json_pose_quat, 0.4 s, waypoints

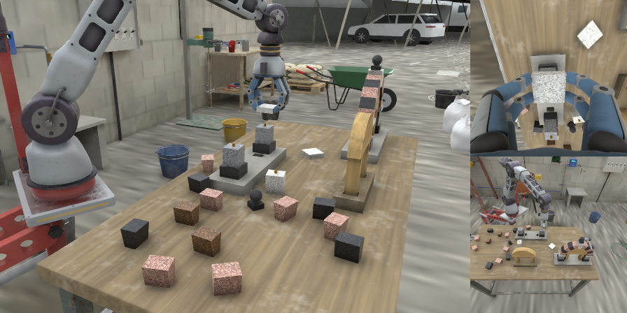R 882 -157 170, 0 0 -100, 47 -88 0, 47, tips 18 -31 146, 18 32 146, -18 32 146, -18 -31 146. Base. Camera 174 -1028 423, 52 78 -35, 83 -56 0
{"arm": {"position": [0.882, -0.157, 0.170], "rotation": [0.001, -0.970, -0.244, -0.001], "gripper": 0.047, "thumb": [0.018, -0.031, 0.146], "index": [0.018, 0.032, 0.146], "middle": [-0.018, 0.032, 0.146], "ring": [-0.018, -0.031, 0.146]}, "base": [0.000, 0.000, 0.000]}

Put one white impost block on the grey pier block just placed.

{"arm": {"position": [0.867, -0.164, 0.161], "rotation": [0.002, -0.967, -0.255, 0.004], "gripper": 0.032, "thumb": [0.018, 0.000, 0.133], "index": [0.018, -0.011, 0.126], "middle": [-0.018, -0.011, 0.126], "ring": [-0.018, 0.012, 0.126]}}
